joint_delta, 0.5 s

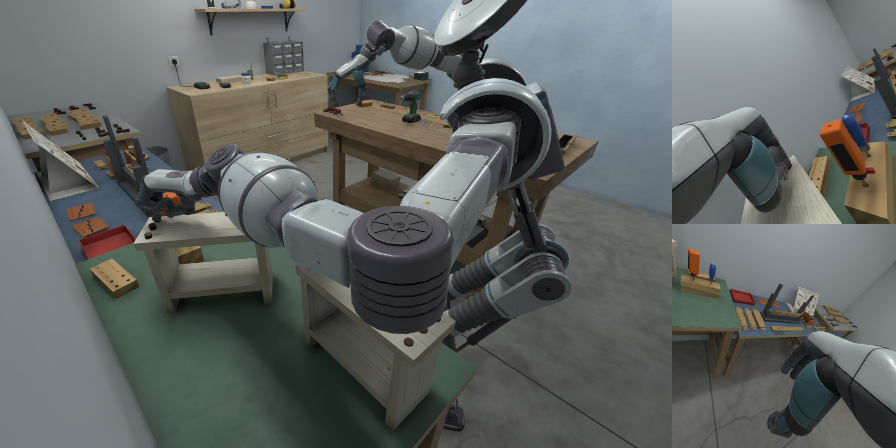R joints 135 84 -84 130 87 -75 33, 561 -340 337, 0 0 -100, 96 27 0, 70, tips 21 13 153, 30 103 155, 6 103 155. L joints 109 82 -85 117 25 -51 74, 764 478 229, 48 11 -87, -85 -20 -50, 0, tips 29 -55 100, 25 -64 155, 8 -54 93. Torso joints 422. Base. Camera 139 998 646, 28 -80 -53, -94 -33 0

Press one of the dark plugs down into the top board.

R503499502501502497501501t500500500i500500500m500500500 L560521479500564500445500t500500500i501507498m500500500 T499 B500500500
